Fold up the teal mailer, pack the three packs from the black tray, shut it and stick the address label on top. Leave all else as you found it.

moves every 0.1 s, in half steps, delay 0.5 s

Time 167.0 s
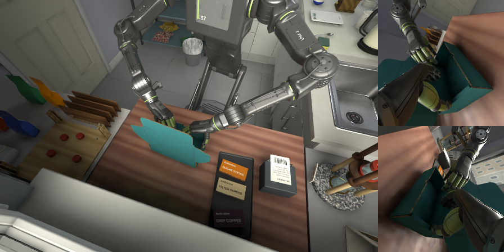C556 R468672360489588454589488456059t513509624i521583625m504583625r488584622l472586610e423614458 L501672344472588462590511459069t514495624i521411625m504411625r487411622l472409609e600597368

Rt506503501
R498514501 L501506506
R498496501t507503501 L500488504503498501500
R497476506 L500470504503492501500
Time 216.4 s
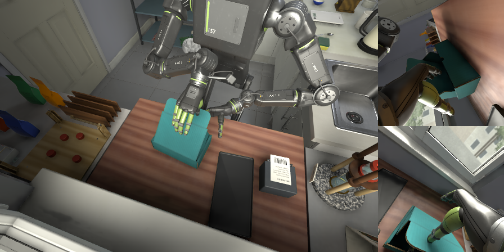C556 R498639347490598482456480412096t515487623i521601626m505606626r487607622l472604602e458631418 L519667357461534414591501458096t515511623i521397625m504394626r488397622l472397603e635632380

L510484469531482494500
L499488469530482497500
L492490468531480499500
L487490468531480499500
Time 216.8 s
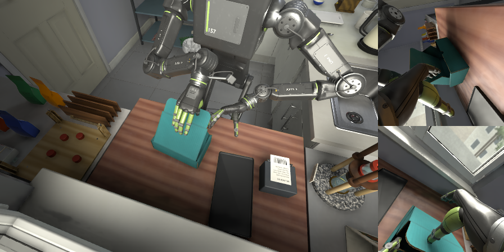C556 R498639347490598482456480412096t515487623i521601626m505606626r487607622l472604602e458631418 L536664351473552419595501468096t515512623i521394624m504394625r488393622l472399604e644614374

L484488470533480498500
L483490473533480498500
L484490470530480497500
L484490470530482497500
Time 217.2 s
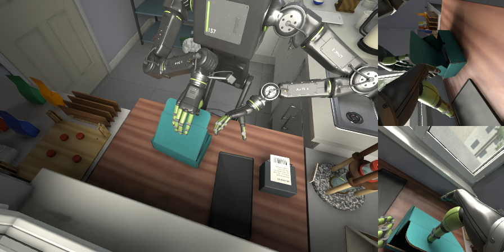C556 R498639347490598482456480413096t515488623i521601626m505606626r487607622l472604602e458631419 L539662345485571431598504482096t515512623i521394624m504394625r488393622l472399604e642609369

L482490471531482499500
Rt500498499 L483492473532480501500
Rt500497499 L481494474532480501500
Rt500496498 L479496475530480501500
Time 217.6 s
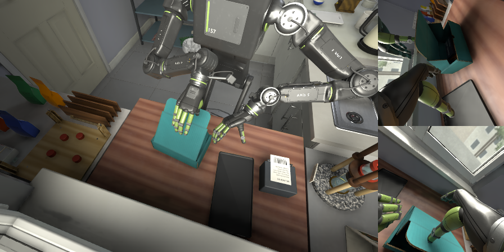C556 R498639347490598482456480412096t515488623i521601626m505606626r487607622l472604602e458631419 L536661338495586449600505498096t515512623i521394624m504394625r488393622l472399604e636610363

L479498478530480501500
L479500482530480501500
Rt500500499 L473502485530480504500
Rt500499500 L473506488530480504500
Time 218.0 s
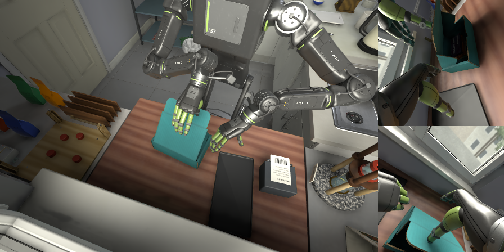C556 R498639347490598482456480413096t515488622i521601626m505606626r487607622l472604602e458631419 L533660332502596471599502514096t515512623i521394624m504394625r488393622l472399604e630612358

L470508491529480507500
Rt500502502 L469510494529480507500
L467512498529480507500
Rt500503501 L465514499527478508500
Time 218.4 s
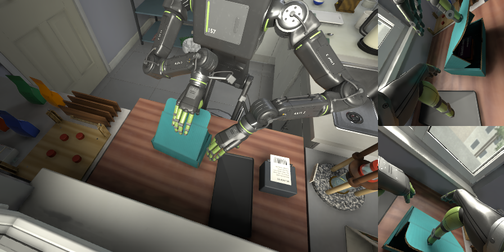C556 R498639347490598482456480413096t515485621i521602626m505606626r487607622l472604602e458631419 L528660328503600494596499529096t515512623i521394624m504394625r488393622l472399604e623614354

L463514500528478510500
L464514501528478510500
L466514500528478510500
L467516502527480508500
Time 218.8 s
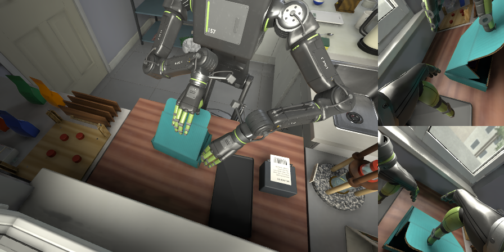C556 R498639347490598482456480412096t515486622i521602626m505606626r487607622l472604602e458631418 L521662327498598518591495542096t515512623i521394624m504394625r488393622l472399604e615618353

L466522512524484507500
Rt500499500 L465528519516488505500
L471530523508492502500
L483526523
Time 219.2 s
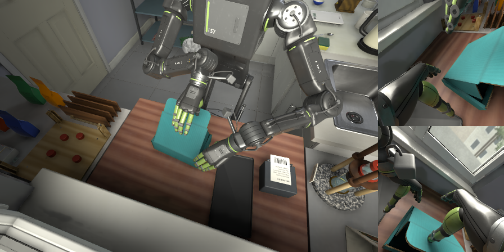C556 R498639347490598482456480412096t515488623i521602625m505606626r487607622l472604602e458631418 L513666327486592537583490555096t515512623i521394624m504394625r488393622l472399604e609623353

L494524517
L499520510
L500512504
hold
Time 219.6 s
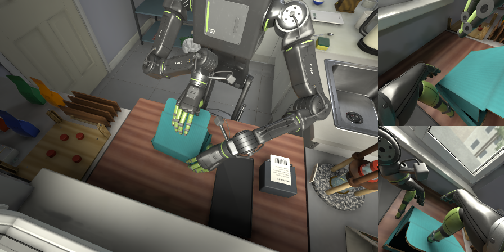C556 R498639347490598482456480413096t515488623i521602625m505606626r487607622l472604602e458631418 L505672330477584550577484562096t515512623i521394624m504394625r488393622l472399604e604628354

hold
R507514517497500499500 Lt498497501
R516528530496500500500t501498499
R523538538495498503500 Lt497496501
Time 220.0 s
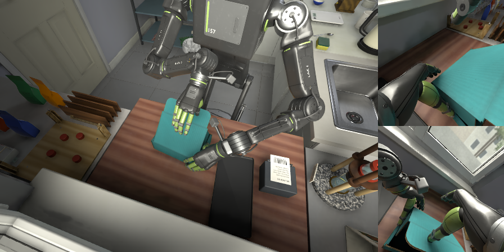C556 R498639347490598482456480413096t515488623i521602625m505606626r487607622l472604602e458631418 L504676332477584550577484562096t516514622i521394624m504394625r488393622l472399604e603630356

R523540538495498503500
R519544535493498504500 Lt497496501
R515548531493500504500t501497499e496522530
R514550529490500503500e494520531 Lt497495501
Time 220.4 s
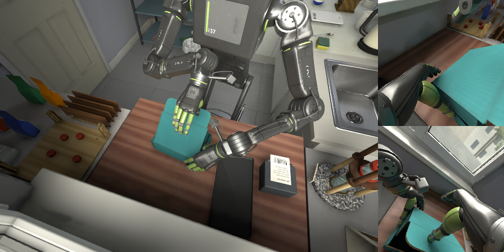C556 R500642349490598480456478413096t514489623i521602625m505606626r487607622l472604602e458633421 L504676332477584550577484562096t517514622i521394624m504394625r488393622l472399604e603630356

R512552525489500504500t501498499
R509554520489500506500t501499499
R507552517491500505500t501500500
R504550511491500505500t500502500 Lt497494502
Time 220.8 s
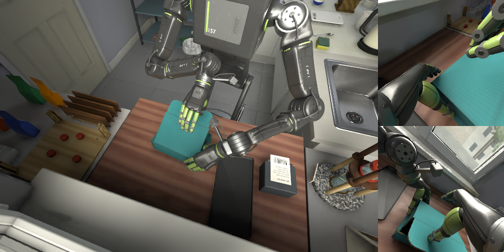C556 R504651356488596476458473414096t515489623i521602625m505606626r487607622l472604602e458639427 L504676332477584550577484562096t516514622i521394624m504394625r488393622l472399604e603630356

R501550506493500504500t498503501e497510520
R498546501492500502500t498504501e497506515 Lt496494502
R495542498490500503500t502503501e499506514
R491536491489500506500t499503500
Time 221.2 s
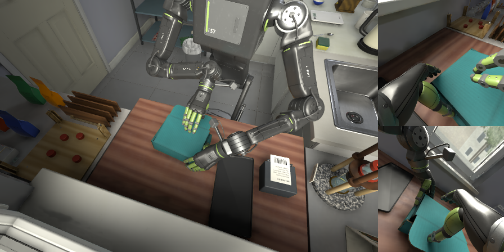C556 R506663360484593468459465416096t516489622i521602625m505606626r487607622l472604602e458643434 L504676332478584550577483562096t516514622i521394624m504394625r488393622l472399604e603630355

R489528488489500506500t504501500 Lt496494501
R496518502491500505500t500501500
R506512519
R512508530
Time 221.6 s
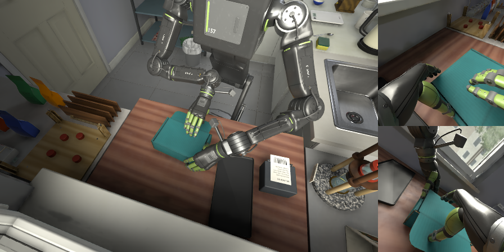C556 R507672360482591463460459418096t515491623i521602625m505606626r487607622l472604602e458645438 L504676332477584550577483562096t515513623i521394624m504394625r488393622l472399604e603630355

R512504534496500502500t501501500
R513502536496500502500t504501501 Lt497493502
R511500528496502502500e504504507
R502492508496502502500
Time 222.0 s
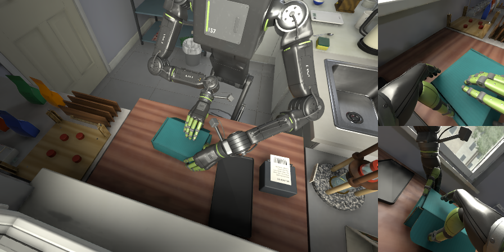C556 R507676361480589458462454420096t516491623i521602625m505606626r487607622l472604602e458647440 L504676333478584550577483562096t515513623i521394624m504394625r488393622l472399604e602630355

R491482484496500502500t498498500 Lt497492501
R487474475t497496500
R487470475t497496500 Lt496492501
R486466474501500497500t498498500
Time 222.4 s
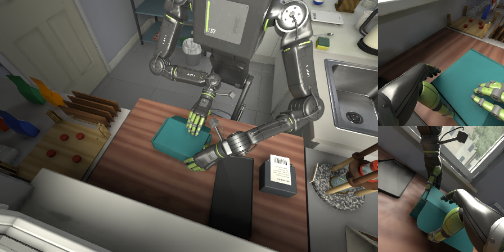C556 R510677368479588457462452421096t518492623i521603625m505606626r487607622l472604602e460649443 L504676332478584550577483562096t515513623i521394624m504394625r488393622l472398604e602630355

R483468468503500496500t499501500 Lt495497500
R482472464 Lt495499500
R482476462t500504501e493482474
R479482461493500504500 Lt496499500i500502501
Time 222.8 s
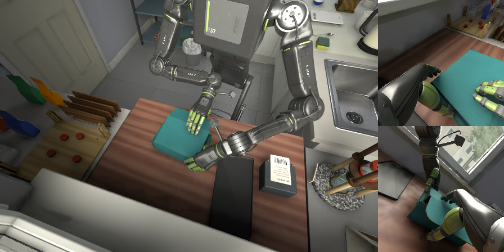C556 R508673364478587456462451422096t516488623i521603625m505606626r487607622l472604602e458647440 L504676332478583550577483562096t516510623i521394624m504394625r488393622l472398604e602630355

R476488461486502508500t501504502
R476492461481502511500t501504502 Lt497498500i500503501
R479496461477500513500 Li501503501
R481504465482500508500t501504501 L502506508
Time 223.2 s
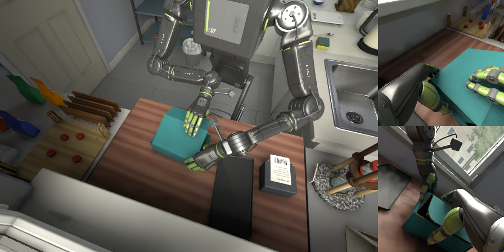C556 R505667356480588457462452421096t514485622i521602625m505606626r487607622l472604602e457644436 L504675332477584550577483562096t515509623i521392623m504394625r488393622l472398604e602629355

R481510469489502504500i500503499e499494489
R487510480t502507502i500503499
Rt501508503i500504499 Li501503501
Rt501509503l500498501 Lt497498500
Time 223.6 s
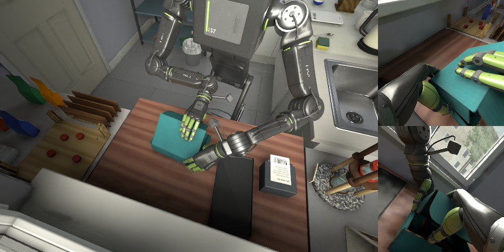C556 R500664348474580446466440428096t514486622i521603625m505606626r487607622l472605602e456642434 L503675332477584550577484562096t515509623i521394624m504394625r488393622l472398603e602629355

R496506497501500497500 Ll500498499
Ri500499500l500498501
Rt500503501l500497502
Rt500502501 Lt497498500
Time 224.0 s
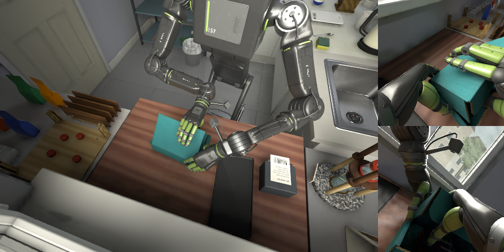C556 R498665344471576442467435431096t515485621i521606624m505606626r487607622l472606601e456641433 L504675332477584550576484562096t515509623i521394624m504394625r488393622l472398603e602630355

Rt500501500 Li500502501
Rl500501500
Lt498498500
hold
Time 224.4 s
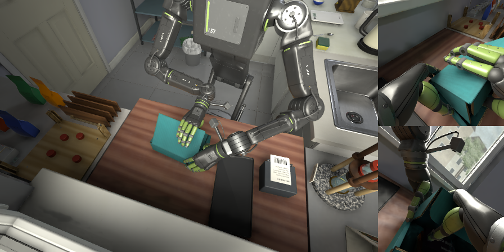C556 R498665343471576442467436431096t516491624i521606624m505606626r487607622l472604602e456641432 L504675332477584550576484562096t515509623i521394624m504394625r488393622l472396602e603630355

Rt499502501l500502499
hold
Rl500502499
Rt499504500l500501499
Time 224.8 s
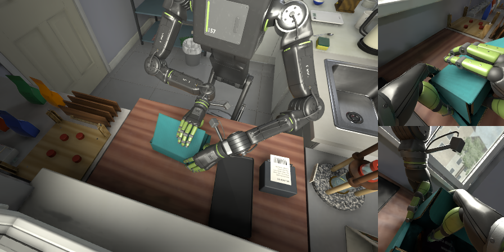C556 R498665343471576442467436431096t516490623i521606624m505606626r487607622l472603603e456641433 L504675332477584550577484562096t515509623i521394624m504394625r488393622l472396602e603630355

hold
Rt500504500
Li499503501
Rl499503498
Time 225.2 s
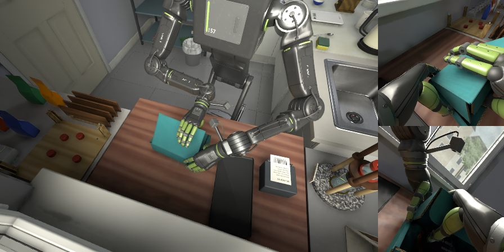C556 R498665343471577442467436431096t515488623i521606624m505606626r487607622l472605602e456641433 L504676332477584550577484562096t515509623i521394624m504394625r488393622l472396602e603630355

Rt500501500
Rl499504498
Li500504501
Rl499504498
